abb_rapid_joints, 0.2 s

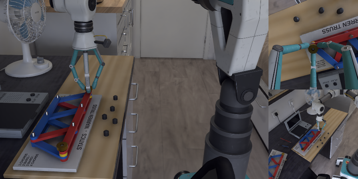R joints 101 49 -99 109 -90 83 -148, 485 -152 70, 0 0 -100, 89 46 1, 25, tips 0 -19 199, 17 9 199, -16 9 200. Torso joints 257. Base. Camera 495 778 513, -16 -88 -44, -98 19 0
MoveAbsJ [100.7,49.0,-99.4,109.1,-90.2,82.8,-147.6], vmax, fine, tool0;
g_MoveTo 25.0;
Set_thumb [0.0,-19.3,199.5];
Set_index [16.7,9.2,199.1];
Set_middle [-15.9,9.4,199.5];
Set_torso [256.8];
Set_base [0.0,0.0,0.0];

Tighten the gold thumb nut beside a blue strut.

MoveAbsJ [100.3,49.1,-98.9,109.1,-90.4,83.0,-126.7], vmax, fine, tool0;
g_MoveTo 9.2;
Set_thumb [0.0,-18.2,199.3];
Set_index [12.1,7.1,198.6];
Set_middle [-13.5,8.0,199.3];
